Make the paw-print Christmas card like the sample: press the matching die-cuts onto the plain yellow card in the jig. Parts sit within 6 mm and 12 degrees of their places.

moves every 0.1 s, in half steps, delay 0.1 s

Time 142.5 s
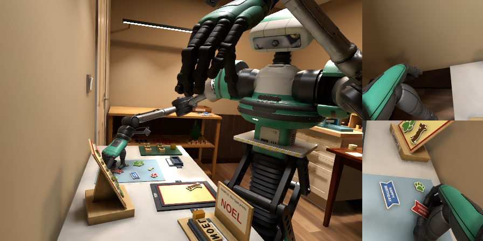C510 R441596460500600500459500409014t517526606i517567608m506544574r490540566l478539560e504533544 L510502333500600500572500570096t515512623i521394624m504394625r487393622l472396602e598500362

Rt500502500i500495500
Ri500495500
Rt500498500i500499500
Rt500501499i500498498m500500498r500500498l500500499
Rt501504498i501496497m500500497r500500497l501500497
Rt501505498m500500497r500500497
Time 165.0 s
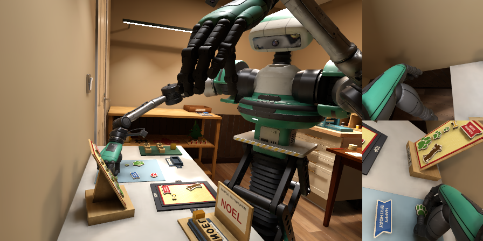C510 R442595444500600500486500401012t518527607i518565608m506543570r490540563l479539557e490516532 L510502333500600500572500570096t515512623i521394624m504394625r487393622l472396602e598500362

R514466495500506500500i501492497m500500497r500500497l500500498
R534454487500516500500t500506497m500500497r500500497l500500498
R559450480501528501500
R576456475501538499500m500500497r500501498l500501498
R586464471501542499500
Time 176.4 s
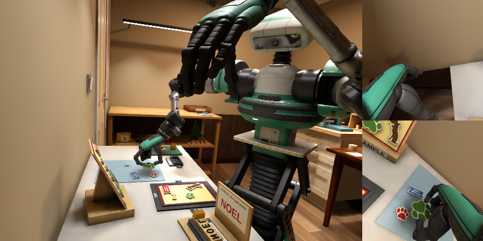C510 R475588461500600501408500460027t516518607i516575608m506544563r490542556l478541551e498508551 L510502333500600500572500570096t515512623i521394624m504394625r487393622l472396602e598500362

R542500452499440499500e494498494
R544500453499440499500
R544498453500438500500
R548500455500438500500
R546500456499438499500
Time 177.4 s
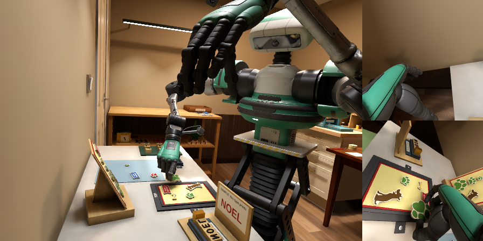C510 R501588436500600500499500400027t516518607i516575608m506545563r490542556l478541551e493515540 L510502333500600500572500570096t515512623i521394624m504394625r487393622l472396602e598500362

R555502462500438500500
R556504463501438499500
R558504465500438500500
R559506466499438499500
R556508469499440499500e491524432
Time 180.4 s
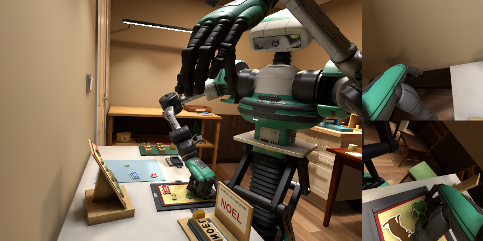C510 R526594422500600500579500439033t516514609i515579609m506545563r490542556l478541551e490528514 L510502333500600500572500570096t515512623i521394624m504394625r487393622l472396602e598500362

R500494500
R500486500i500501501l500500501
R491484508m500500503r500500502l501499503
R475488523m500500505r500498503l501499504
R470496526m500500506r500498503l500499502
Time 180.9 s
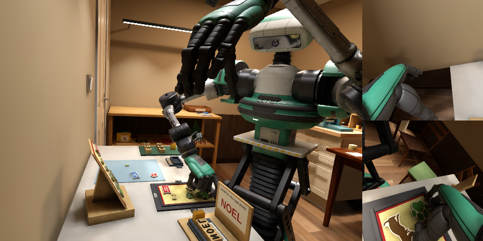C510 R523592424499600500580500439034t516513610i515581611m506543568r490540560l479540554e489526517 L510502333500600500572500570096t515512623i521394624m504394625r487393622l472396602e598500362

R480502516t500500499m500500505r500499503l500500502
R493508507m500500503l500500502
R499514501m500500502r500500502
R500514500r500500502l500500502
R499512501
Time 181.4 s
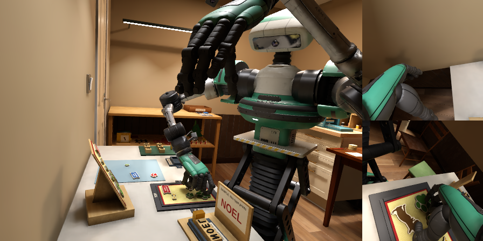C510 R521593426500600499580500439033t516513609i516580610m506543574r490539564l478540557e490526519 L511502333500600500572500570096t515512623i521394624m504394625r487393622l472396602e598500362

R499506501r500501502l501500502
R499494501
R499490501i499501501
R500492500
hold
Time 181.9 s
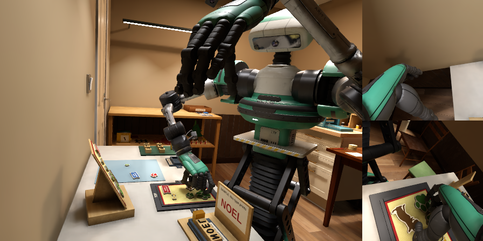C510 R520592426500600500580500439034t516513609i515581611m506543574r490540566l479540559e489525520 L510503333500600500572500570096t515512623i521394624m504394625r487393622l472396602e598500362

hold
hold
R480492514t501506498i501494497
R457484530500502500500t502512497i502489497
R431482549501504499500t502512498i502489498
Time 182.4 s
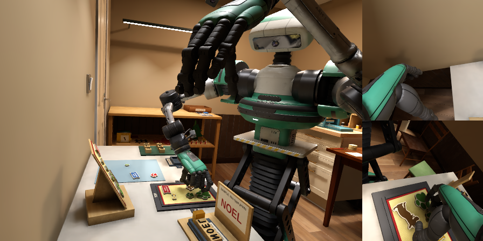C510 R518590428499600500579500439029t516516608i516577609m506543574r490540566l479540559e489525521 L510502333500600500572500570096t515512623i521394624m504394625r487393622l472396602e598500362

R415486564501504499500t500502499i500499499e503460555
R405490568500504500500t499501499i500499499m500500499r500500499l500500499
R405494568500504500500t499498500i500497500m500500501r500500501l500499500
R405498568500506500500t500501500m500500501
R405498568500506500500t501500500i500499500r500500501l500500501
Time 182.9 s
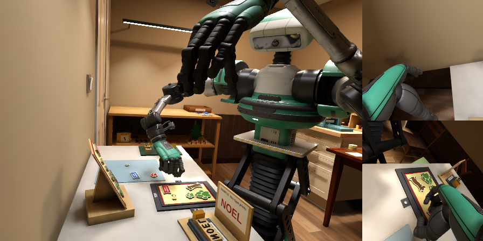C510 R494588445500600499577500436018t516523606i517569608m506543574r490540566l479539559e491516534 L510502333500600500572500570096t515512623i521394624m504394625r487393622l472396602e598500362

R405500568500504500500t501504499i501498499m500500499r500500499l500500499
R405500568500504500500t500501500i500499500m499500500r500501500l501500500
R405502568503506500500t500501500i500497500m500500499r500500499
R406504567503506500500t500501501i500500501m500500501r500500501l500500501
R406508567501504501500t500501500i500501500
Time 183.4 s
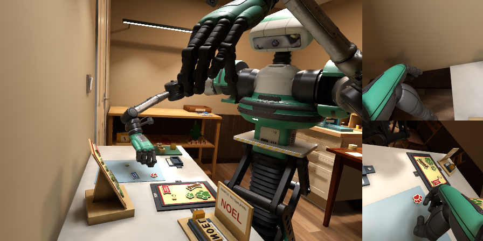C510 R465588465500600500573499432014t517526606i517566608m506543574r490540566l479539559e492512540 L510502333500600500572500570096t515512623i521394624m504394625r487393622l472396602e598500362

R411512566501504501500e492504483
R426516553500504500500e491506479
R445514538r500500499
R473510520501502501500
R491502505
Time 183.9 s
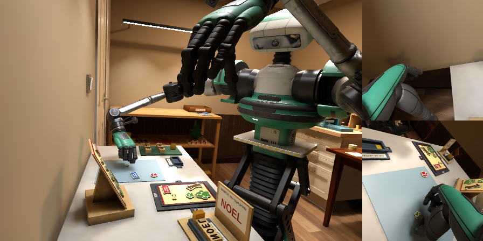C510 R448591477501600499571499430014t517526606i517568608m506543575r490540566l479539560e491514536 L510503333500600500572500570096t515512623i521394624m504394625r487393622l472396602e598500362

hold
hold
R500508500500498500500
R500516500
R500518500
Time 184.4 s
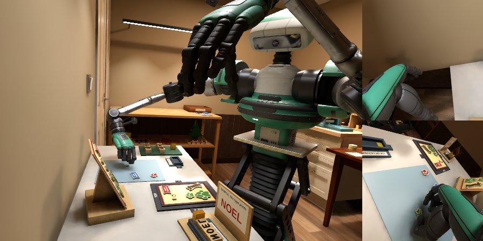C510 R448593477500600500571500430014t517526606i517568608m506543575r490540566l479539560e491515535 L510502333500600500572500570096t515512623i521394624m504394625r487393622l472396602e598500362

R500516500
R501512501501500501500
R501506501
R500502500
hold
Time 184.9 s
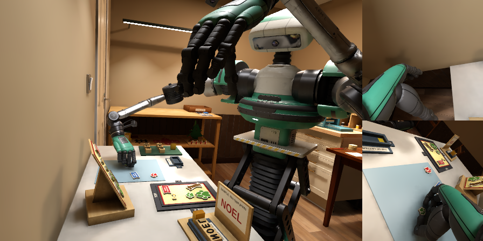C510 R448596477500600500571500430014t517526606i517568608m506543575r490540566l479539560e491516534 L510502333500600500572500570096t515512623i521394624m504394625r487393622l472396602e598500362

R500500500
hold
Rt500503500i500497500
Rt500505500i500495500
hold
Ri501495500
Ri501495500
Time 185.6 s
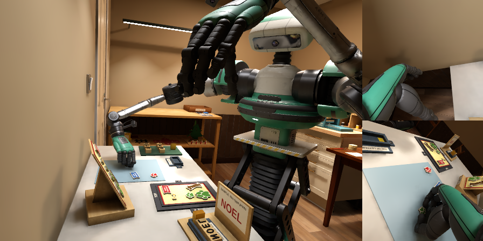C510 R448596477500600500571500430008t517531606i518563608m506543575r490540566l479539560e491516534 L510502333500600500572500570096t515512623i521394624m504394625r487393622l472396602e598500362

Rt501501500i501495500
Rt501498500i500499500m500500499
Rt500501498i500498498m500500498r500500499l500500499
Rt500504498i500496497m500500497r500500497l501500497
Rm500500497
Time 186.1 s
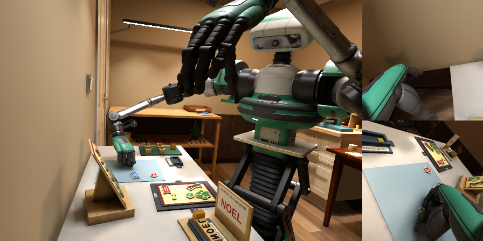C510 R448596477500600500571500430006t518531606i518560607m506543573r490540565l478539559e491516534 L510502333500600500572500570096t515512623i521394624m504394625r487393622l472396602e598500362

Rt500502499i500498499m500500497r500500497l501501497
R500496500t500502499i501496499m500500497r500500497l501500497
R500490500t500505498i501494498m500500497r500500497l500500498
R500482500m500500497r500500497l500500498
R503476497t500506498i501493497m500500497r500501497l500500498
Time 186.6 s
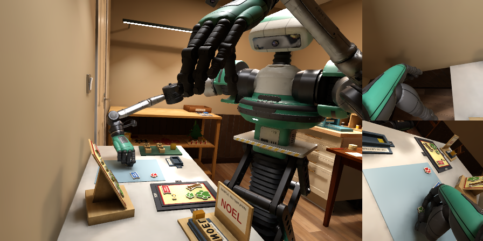C510 R448595477500600500571500430004t518532606i518560608m506543568r490540560l479539555e491515535 L510502333500600500572500570096t515512623i521394624m504394625r487393622l472396602e598500362

R517476483m500500497l500501498
R533478466500502500500t500506497m500500497r500501498l500501498
R555480445500504500500t500504498i501495498
R571482427500506500500t500502498i501496498m500501499r499502499l500501499
R579488420499506499500t499502498m500501501r499501501l500501501
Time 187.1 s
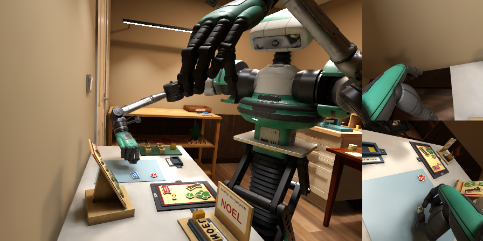C510 R457589468499600501570501429004t518532607i518560608m506543564r490541557l478540552e492513539 L510502333500600500572500570096t515512623i521394624m504394625r487393622l472396602e598500362

R579492420499506499500l500500501
R579496420t499503498e493504484
R580500419500504500500
R577500419500506500500
R579500420499506499500i501495498
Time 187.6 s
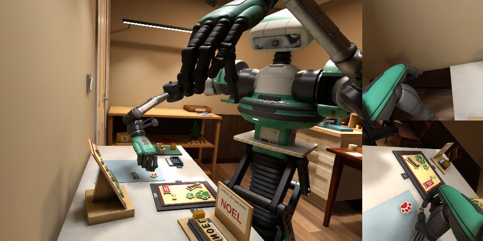C510 R478588446500600501567501425005t518532607i518560608m506544565r490542558l478541553e490515534 L510502333500600500572500570096t515512623i521394624m504394625r487393622l472396602e598500362

R579500420497506500500t500502498i501496498
R579502420499506501500m500500501
R579506420500506500500l501500501e490520446
R576508423500506500500i500495498
R561508437t499503498i500495497l501500500
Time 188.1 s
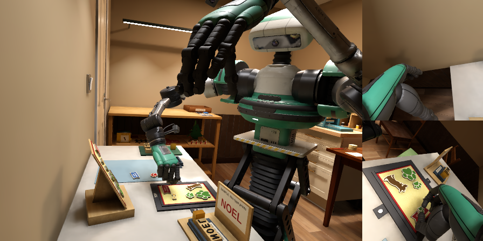C510 R500589425500600501563501422005t518532606i519560608m506544566r490542558l478541553e488521521 L510502333500600500572500570096t515512623i521394624m504394625r487393622l472396602e598500362

R545510457497504500500t500504498i501494497m500500498r500501499l500501499
R523506478t499503498i501495497r500501498l500501498
Rt500502499i501496498m500500499r500500499l500500499
R500498500500500500500m500500501r500500501l501499501
Rm500500502
